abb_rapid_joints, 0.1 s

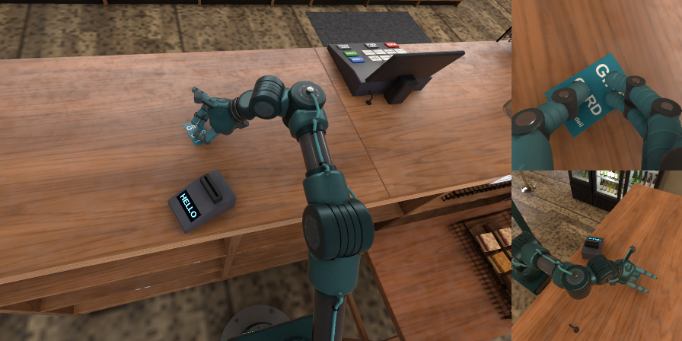R joints 3 35 56 -65 47 73, 700 200 22, 31 61 -73, 95 -25 19, 15, tips 0 -17 144, 35 102 129, 12 16 146, -12 16 146, -35 102 129. Camera 212 250 654, 44 -24 -86, -24 -96 15
MoveAbsJ [2.6,34.9,55.6,-65.5,46.9,73.2], vmax, fine, tool0;
g_MoveTo 15.0;
Set_thumb [0.0,-17.1,143.6];
Set_index [34.5,102.1,129.2];
Set_middle [11.5,15.7,146.2];
Set_ring [-11.5,16.4,146.1];
Set_little [-34.5,102.1,129.2];

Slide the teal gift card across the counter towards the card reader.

MoveAbsJ [1.1,32.8,60.4,-60.0,45.6,69.7], vmax, fine, tool0;
g_MoveTo 15.7;
Set_thumb [0.0,-18.3,144.1];
Set_index [34.5,102.3,128.4];
Set_middle [11.5,16.1,146.3];
Set_ring [-11.5,16.1,146.3];
Set_little [-34.5,102.3,128.4];
